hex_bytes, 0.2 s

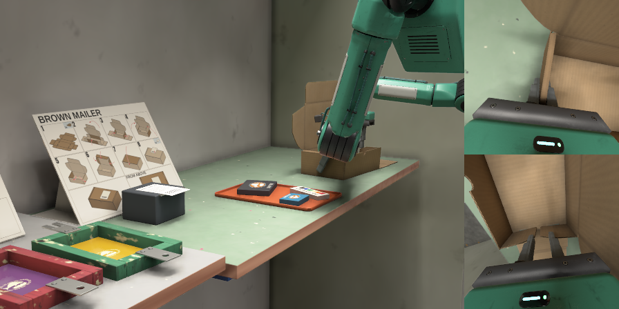R 449 335 2146, -1 100 3, -77 -3 64, 30. L 299 388 1964, -37 87 32, 65 0 76, 9. Base. Camera 418, 0 17 99, 100 0 0

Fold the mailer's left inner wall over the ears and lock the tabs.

800800800800800800BB27E47F6828800800800ECC800800800
